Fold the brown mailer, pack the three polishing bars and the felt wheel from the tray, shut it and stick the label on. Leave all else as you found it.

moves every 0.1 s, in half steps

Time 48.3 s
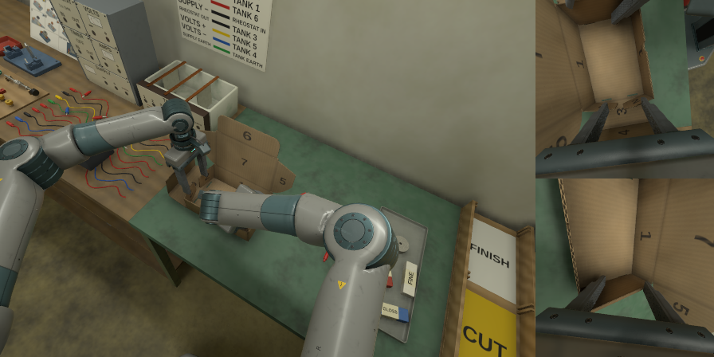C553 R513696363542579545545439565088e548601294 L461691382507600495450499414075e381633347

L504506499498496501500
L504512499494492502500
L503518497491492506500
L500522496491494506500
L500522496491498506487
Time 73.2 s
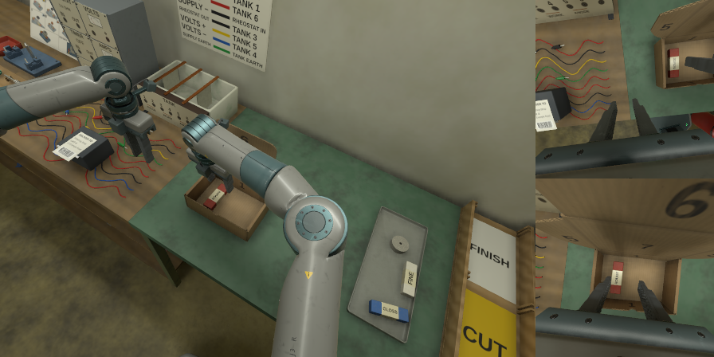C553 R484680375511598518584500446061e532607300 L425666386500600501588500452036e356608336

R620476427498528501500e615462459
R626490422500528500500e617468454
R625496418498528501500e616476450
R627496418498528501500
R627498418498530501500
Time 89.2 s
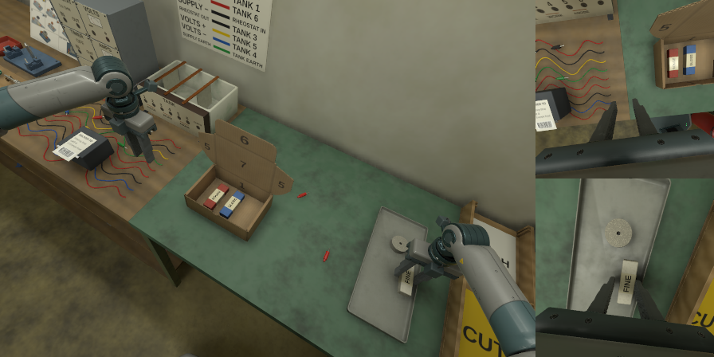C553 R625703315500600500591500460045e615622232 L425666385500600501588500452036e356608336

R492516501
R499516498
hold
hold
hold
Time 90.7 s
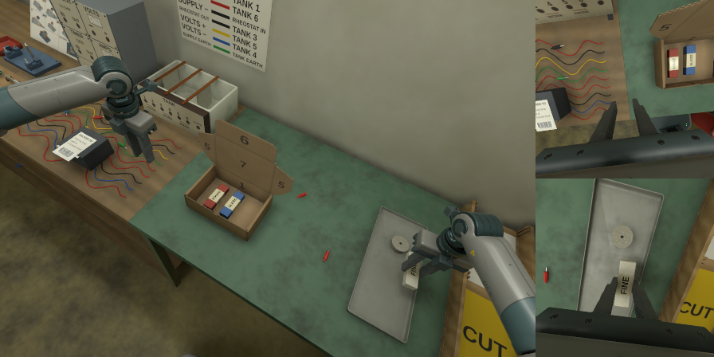C553 R625690316500600500591500460033e614618231 L425666385500600501588500452036e356608336

hold
R499490498
hold
hold
hold
hold
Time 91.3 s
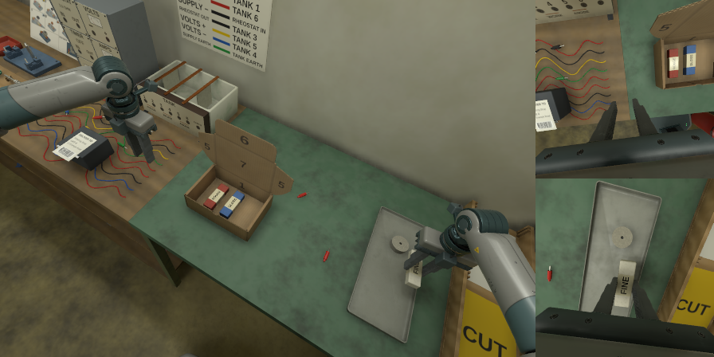C553 R625688316500600500591500460033e614615231 L425666386500600501588500452036e356608336

R455492511
R411486525500502500500
R372480536
R359478536500504500500e478480547
R356478538e473476556
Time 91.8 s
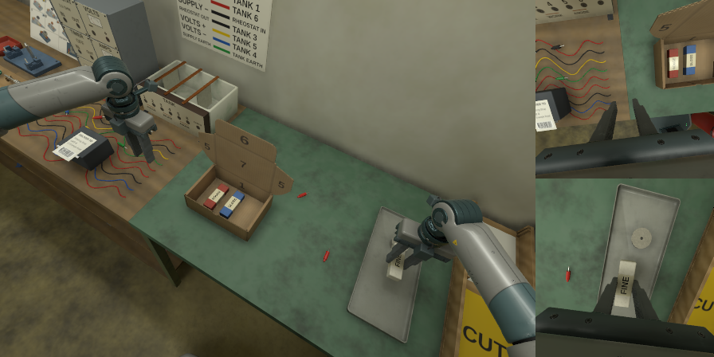C553 R609686321500600500591499459033e612613235 L425666386500600501588500452036e356608336

R358480537e470478559
R358480537501504502500e465474563
R358480537
R358480537500504500500
R358480537500504500500
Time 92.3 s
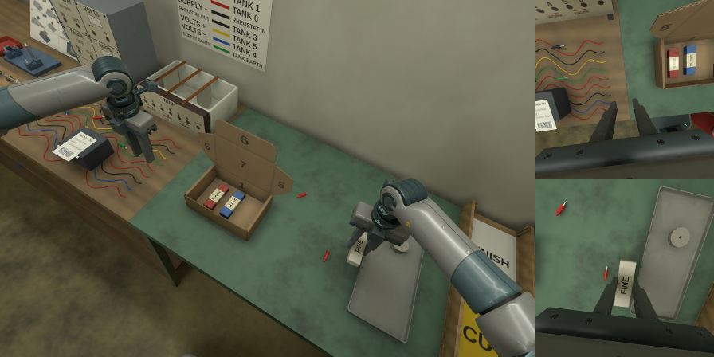C553 R580683329500600500590500456033e605608247 L425666386500600501588500452036e356608336

R358480537
R360480538501504502500e440480582
R359482541e432480585
R361482544501504502500e424478586
R363486550
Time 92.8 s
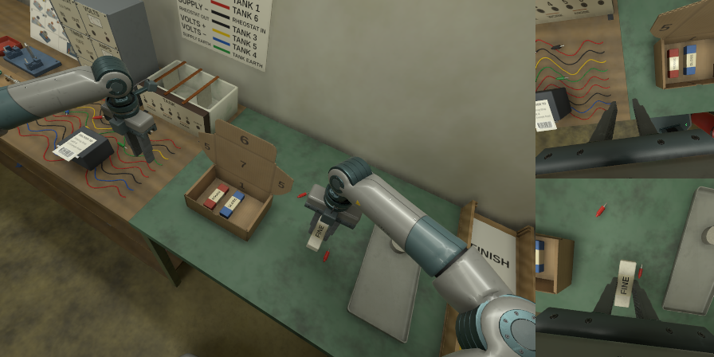C553 R552680337500600500589500454033e594604263 L425666386500600501588500452036e356608336

R365488556
R368492563500502500500
R372494568500504500500
R373496572
R373498572e385508580
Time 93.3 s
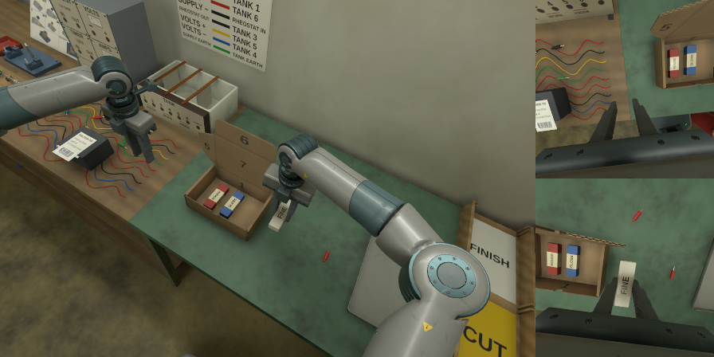C553 R526678350500600499588499452033e574603281 L425666386500600501588500452036e356608336

R374502573503502501500e376512579
R379510569e379518569
R405544555503502501500
R435584537
R467618520
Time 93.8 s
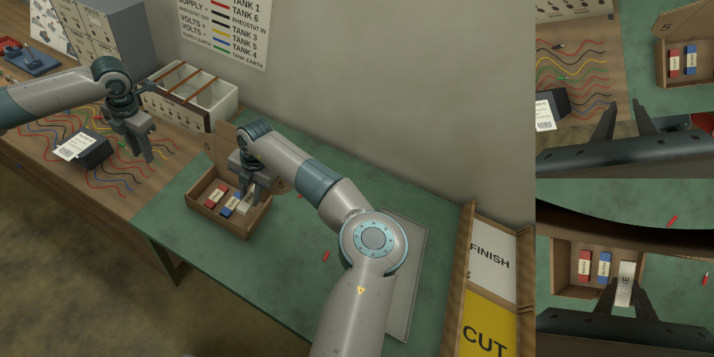C553 R504684364500600499587499451033e553607294 L425666386500600501588500452036e356608336

R488632507
R497616499
R500588496
R500550496
R501524497502500499510
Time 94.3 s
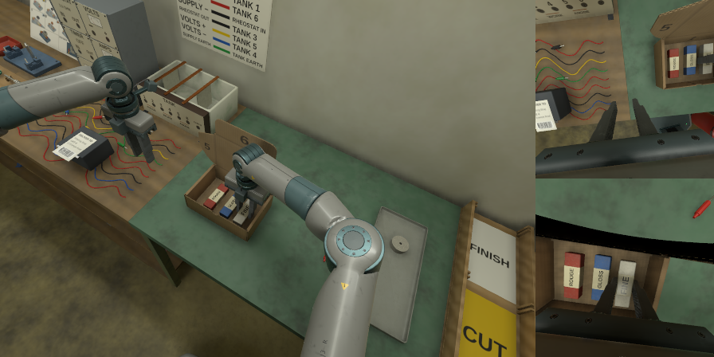C553 R502706365500600500587500451033e552620297 L425666386500600501588500452036e356608336

R501506497500500500507
hold
hold
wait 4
R503498497
hold
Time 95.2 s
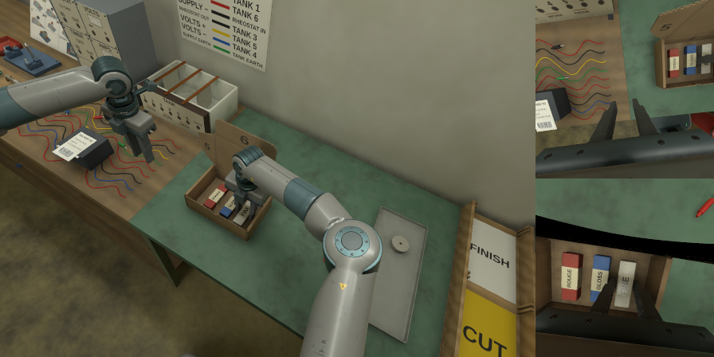C553 R502707365500600499587500451040e552621297 L425666386500600501588500452036e356608336

R505498496
R502498495
hold
hold
hold
R501450497
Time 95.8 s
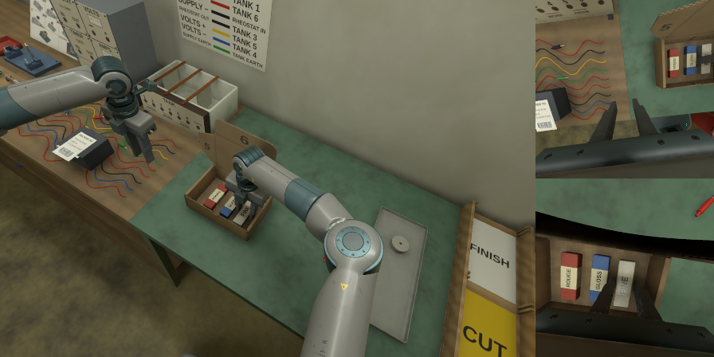C553 R503707364500600499587500451040e552621297 L425666386500600501588500452036e356608336

R501404497e493444494
R505362496502502499500
R513356490502502499540
R544382470500506500500
R577416450500510500500
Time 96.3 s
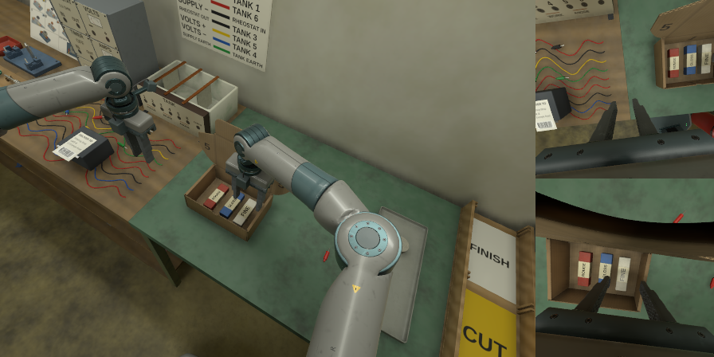C553 R504685363500600500587500450080e554607294 L425666386500600501588500452036e356608336

R606454432498516501500
R622476424498518501500
R629490419498518501500e612486424
R632494420500518500500
R634496426500518500500
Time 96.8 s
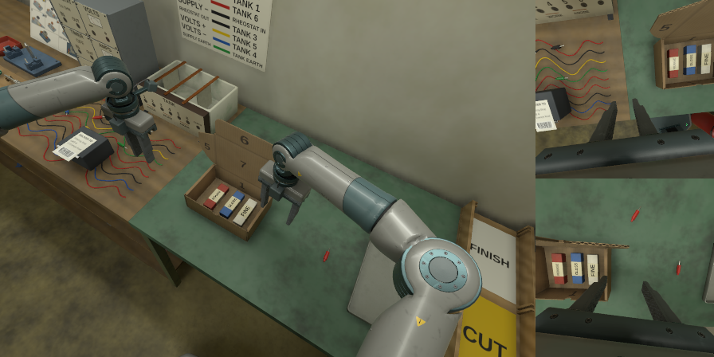C553 R528679349500600500580500440080e576602279 L425666386500600501588500452036e356608336

R636500436498520501500
R642504450497518499500
R647508463497518499500e568514432
R650512477499516498500e557520443
R651514490500518500500e546522454
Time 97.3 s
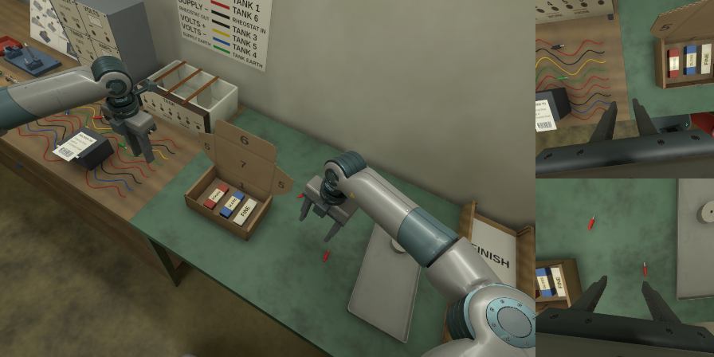C553 R556680340500600500572500431080e593603263 L425666386500600501588500452036e356608336

R652516498500516500500e537526464
R651516501500516500500e529526471
R652516502499516498500
R650518503501516497500
R652518502501516497500
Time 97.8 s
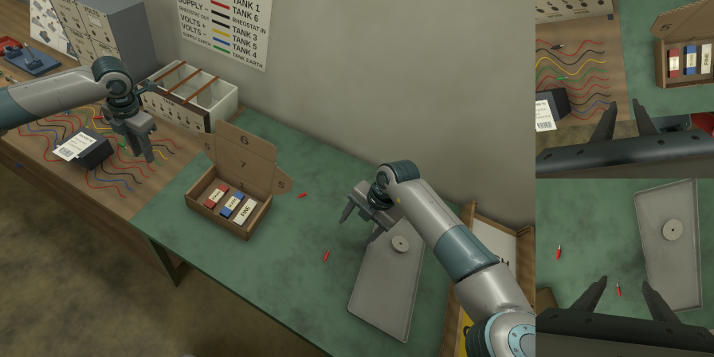C553 R586683340499600499564500423080e600608256 L425666386500600501588500452036e356608336

R652516502501516497500
R652516502501516497500
R650516503501516497500
R648516504501516497500
R641516504499516498500
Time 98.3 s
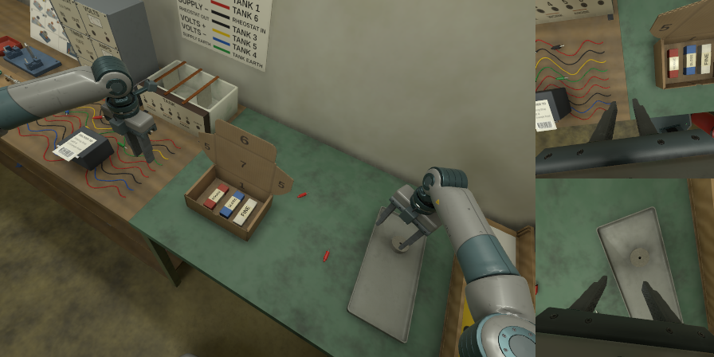C553 R616687341499600500555500416080e601615257 L425666386500600501588500452036e356608336

R604512502
R556506501501506497500
hold
R504496499
hold
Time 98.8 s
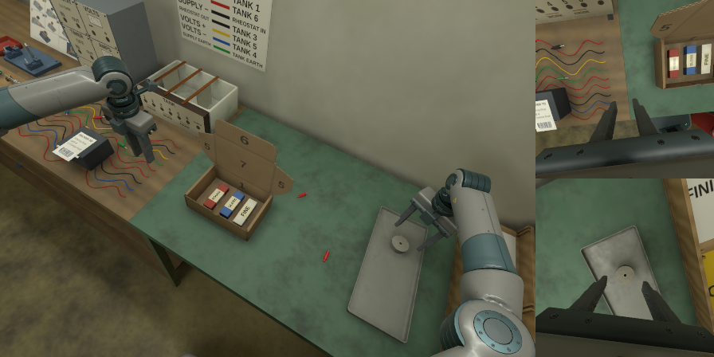C553 R630689342500600500551500414080e598619262 L425666386500600501588500452036e356608336

hold
R503542501500500500491
R508582503
R507592502
R504574500
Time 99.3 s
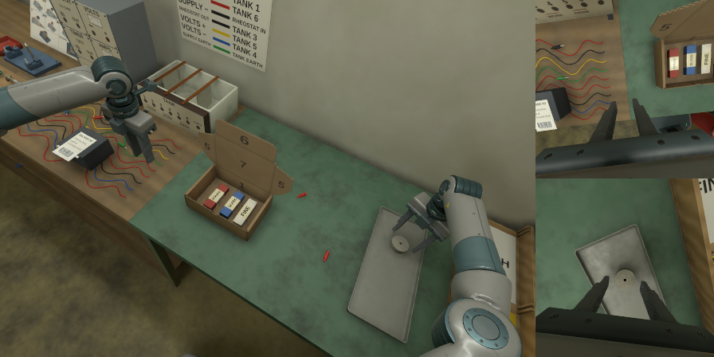C553 R631698343500600499551500414071e597624264 L425666386500600501588500452036e356608336

R499548498502500499500
R499536496
R499522496
hold
hold
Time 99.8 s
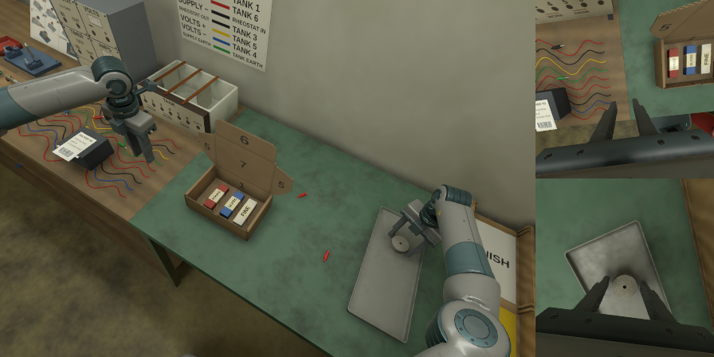C553 R631706343500600500551500414071e597628264 L425666386500600501588500452036e356608336

hold
R497498497500500500478
hold
hold
hold
